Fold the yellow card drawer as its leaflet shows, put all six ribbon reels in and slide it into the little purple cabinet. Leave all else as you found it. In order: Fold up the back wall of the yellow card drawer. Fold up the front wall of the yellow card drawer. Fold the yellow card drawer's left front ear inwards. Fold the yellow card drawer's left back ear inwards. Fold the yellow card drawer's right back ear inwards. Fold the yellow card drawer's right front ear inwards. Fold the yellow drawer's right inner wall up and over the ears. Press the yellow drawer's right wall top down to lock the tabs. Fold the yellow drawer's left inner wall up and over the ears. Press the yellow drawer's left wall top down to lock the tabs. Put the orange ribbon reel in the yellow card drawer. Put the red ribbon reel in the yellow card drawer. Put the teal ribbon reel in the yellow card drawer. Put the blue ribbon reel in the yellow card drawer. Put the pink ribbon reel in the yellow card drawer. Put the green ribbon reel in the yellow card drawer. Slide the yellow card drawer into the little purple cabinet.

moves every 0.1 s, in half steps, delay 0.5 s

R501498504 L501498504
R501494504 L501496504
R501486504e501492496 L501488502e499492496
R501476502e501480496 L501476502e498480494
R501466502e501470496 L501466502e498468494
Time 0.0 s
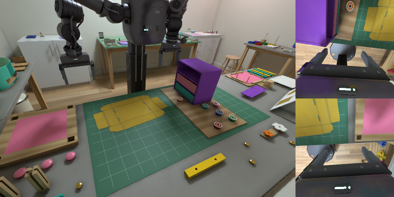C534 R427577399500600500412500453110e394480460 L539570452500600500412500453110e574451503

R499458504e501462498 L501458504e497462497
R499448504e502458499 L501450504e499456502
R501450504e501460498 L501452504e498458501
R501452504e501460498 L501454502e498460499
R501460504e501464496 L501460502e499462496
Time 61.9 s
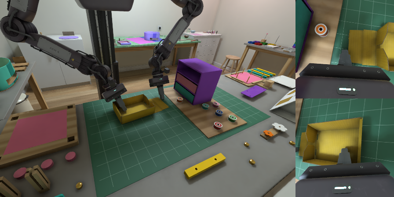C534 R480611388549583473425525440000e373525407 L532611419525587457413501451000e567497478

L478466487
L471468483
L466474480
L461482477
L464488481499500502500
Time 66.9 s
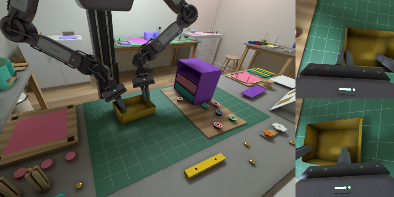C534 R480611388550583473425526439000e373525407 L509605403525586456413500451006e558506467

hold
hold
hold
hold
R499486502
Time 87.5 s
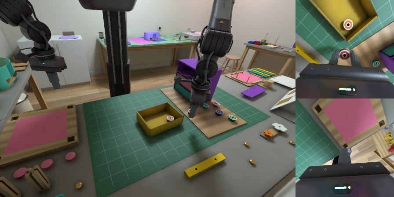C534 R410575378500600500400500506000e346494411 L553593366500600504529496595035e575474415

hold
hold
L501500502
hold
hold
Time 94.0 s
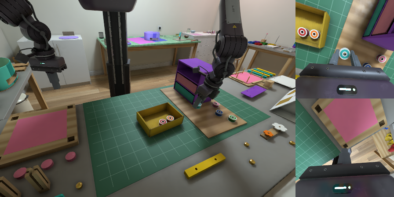C534 R410575378500600500400500506000e346495411 L567594383485597517574499567035e580473424

L403516495497466497500e477524469
L413518499497468497500
L427514499499474496500
L454508500499484498500
L480502501499492498500
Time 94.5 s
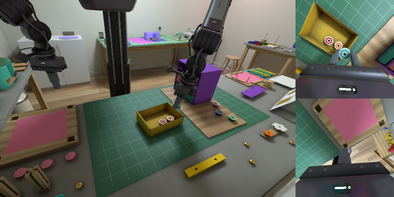C534 R410575378500600500400500506000e346494411 L540592378485598509549500587035e579475422

hold
L501500502
hold
hold
L501518502
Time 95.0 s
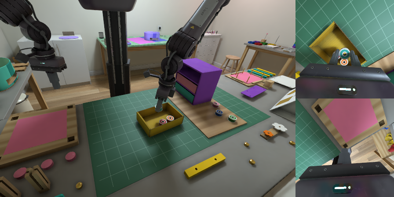C534 R410575378500600500400500506000e346494411 L522596377486599504528500596035e573481415

L501540502
L499548502
L501544502
L501536502
L501528504498500501510
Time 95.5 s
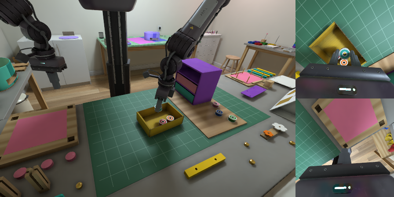C534 R410575378500600500400500506000e346494411 L521597377486599504527500596035e573481415

L499514502
hold
hold
L501494502
L501472502
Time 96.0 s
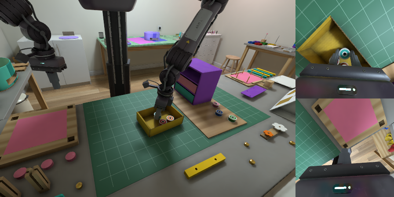C534 R410575378500600500400500506000e346494411 L522609377486599504527500596035e569487413

L500448500
L501432502
L507430502502502499506
L540446502e523464515
L579468500499502498514e528462526
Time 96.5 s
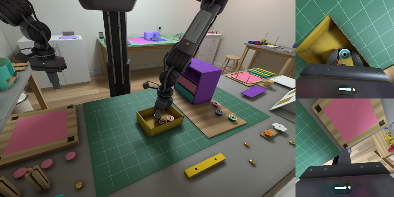C534 R410575378500600500400500506000e346494411 L522609377486599504527500596045e568488413

L605482499499502498500
L614488501501502498517
L616496502501502496500
L617504504499502496500
L616510508498502494500
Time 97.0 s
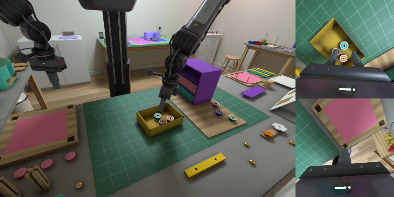C534 R410575378500600500400500506000e346494411 L528593377487599504528500596045e575479417

L615514513498502492500
L615516519498502492500
L610514524498502492500
L609516535496502493500
L604518540496502493500
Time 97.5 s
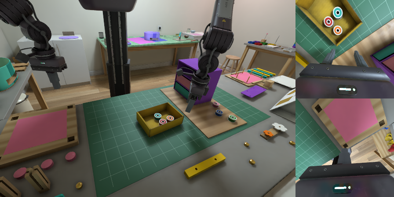C534 R410575378500600500400500506000e346494411 L559592376490599504530499595062e581473427

L587516539496502493500e502500506
L568512531496502493500
L540506518
L515502510
hold
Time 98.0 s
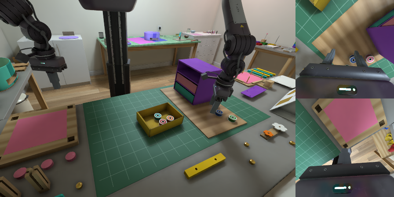C534 R411575378500600500400500506000e346494411 L590597383496600502532500595062e583473432

L499498502
hold
hold
hold
hold
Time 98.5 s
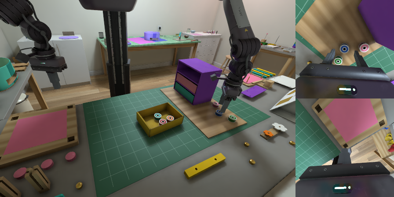C534 R411575378500600500400500506000e346494411 L604600388499600500533500595062e583474434

L496498501
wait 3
L496518501
L494540502499500498488
L496544501
L498536501500500500469
L499520502
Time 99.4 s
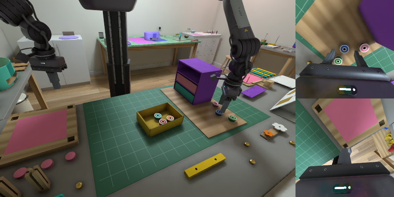C534 R411575378500600500400500506000e346494411 L604600388499600500533500595062e583474434

hold
hold
L499492502
L498464501499500498495
L491440498500500500500
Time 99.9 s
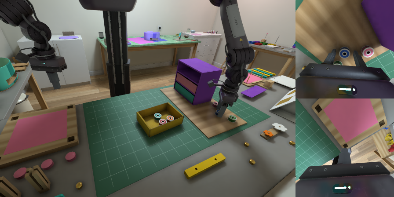C534 R411575378500600500400500506000e346494411 L603609388500600500533500595049e580480429

L454446483501498504500
L415464467502498506500
L394472458503500505500
L384474454503500505500
L380476455e488498464
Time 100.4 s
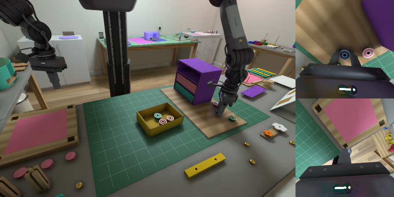C534 R411575378500600500400500506000e346494411 L603607388500600500533500594034e581478431

L380478462501500502500
L381478464501500502500
L379482466
L377488465500498500500
L377494465499496498500
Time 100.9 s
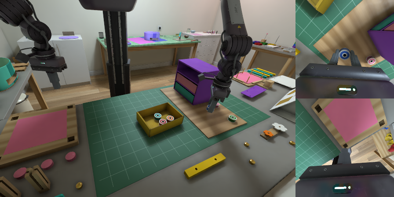C534 R410575378500600500400500506000e346494411 L582597379496600502532500595034e582474431

L380506468499496496500e450524430
L383514473498496494500
L397516478497496495500
L417516485497496497500
L450510493498498499500
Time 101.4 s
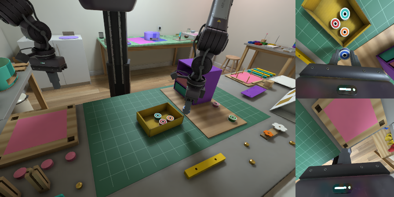C534 R410575378500600500400500506000e346494411 L549592369495600502531500595034e577476419

L481504499
hold
L501500502
hold
hold
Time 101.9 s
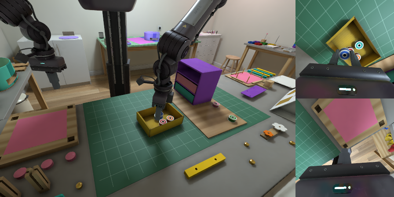C534 R410575378500600500400500506000e346494411 L519596361500600501528500596034e563483404

hold
hold
L503498503
hold
hold
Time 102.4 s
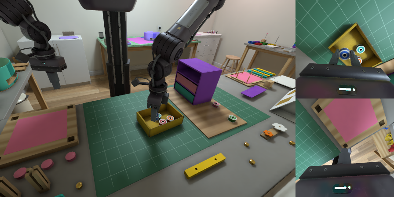C534 R410575378500600500400500506000e346494411 L517596361500600500527500596034e561484403

hold
L502522501
L502542501
L501550502
L501546502
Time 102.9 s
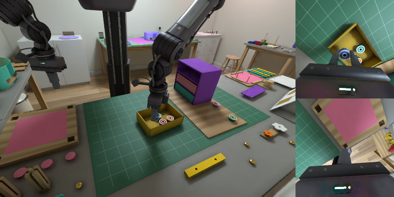C534 R410575378500600500400500506000e346494411 L517596361500600500528500596034e562484403

L499540502
L501530502500498500510
L501516502
hold
hold
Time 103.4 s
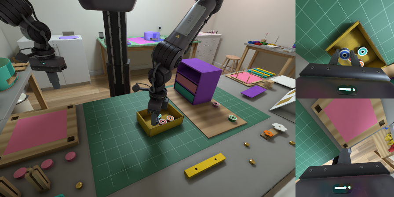C534 R410575378500600500400500506000e346494411 L517604361500600500528500596034e559488403

L501492502
L501470502
L501444502e517468495
L501428502
L507426504500502500506
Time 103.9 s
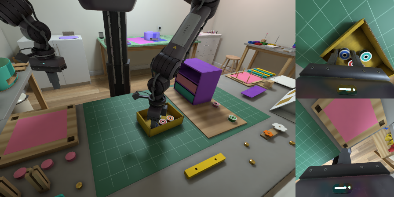C534 R410575378500600500400500506000e346494411 L517611361500600501527500596044e556492402

L540444518505512503500
L579464531508522508513
L604480540511528511500
L613488544511532511505
L614494546509530510500
